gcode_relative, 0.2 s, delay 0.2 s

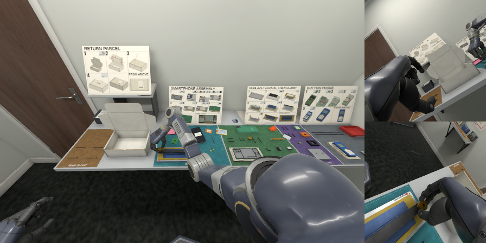R 568 -151 66, -1 0 -100, -2 100 0, 16, tips 14 29 124, 25 60 125, 7 60 125, -10 43 56, -22 42 51. L 431 280 173, 64 -51 -57, -45 35 -82, 42, tips 15 -8 118, 15 -86 119, 7 -44 74, -10 -40 66, -21 -39 60. Base. Head -30 40. Camera 107 -42 663, 66 -38 -65, -50 -87 0

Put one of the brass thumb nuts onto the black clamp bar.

T1 G91 G1 X-0.3 Y-0.5 Z-2.3 A0.0 B0.0 C0.0 S1.0
T2 G91 G1 X0.0 Y0.0 Z0.0 A0.0 B0.0 C0.0 S42.3
